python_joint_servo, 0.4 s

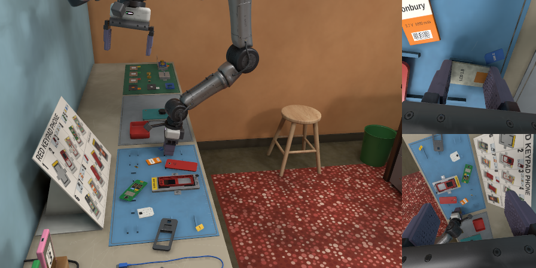R joints 72 -11 -74 69 -125 100 41, 527 168 517, 19 -3 -98, 52 -84 13, 94. L joints -15 7 -36 78 0 -52 -19, 205 68 17, 12 -15 -98, -82 -58 -1, 47. Torso joints 679. Base. Camera 1257 778 771, -78 -42 -48, -48 88 2
right.servo_j([1.264, -0.197, -1.288, 1.213, -2.182, 1.750, 0.719])
right.gripper.move(0.094)
left.servo_j([-0.257, 0.125, -0.624, 1.366, 0.002, -0.901, -0.330])
left.gripper.move(0.047)
torso.move(0.679)
base.move(0.000, 0.000, 0.000)

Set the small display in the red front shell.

left.servo_j([-0.197, 0.264, -0.715, 1.467, 0.050, -0.882, -0.522])
left.gripper.move(0.044)
